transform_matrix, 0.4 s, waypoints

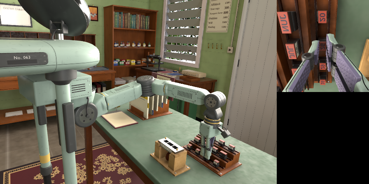R 616 -403 50, 0 0 -100, -98 19 0, 12. Base. Camera -141 -730 534, 67 69 -27, 73 -69 4
matrix: -0.193 -0.981 0.003 0.616 -0.981 0.193 -0.001 -0.403 0.000 -0.003 -1.000 0.050; gripper: 0.012
base: 0.000 0.000 0.000

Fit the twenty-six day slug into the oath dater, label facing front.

matrix: -0.192 -0.981 0.004 0.582 -0.981 0.192 -0.003 -0.362 0.002 -0.004 -1.000 0.119; gripper: 0.000
